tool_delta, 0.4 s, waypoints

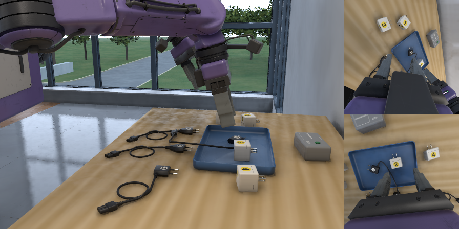R 117 194 671, 25 97 -5, -19 0 -98, 62. L 86 154 886, 44 87 -20, 50 -42 -76, 52. Camera 302, 0 27 96, 100 2 0

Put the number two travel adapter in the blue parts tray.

R496504478500499500500 L500500500
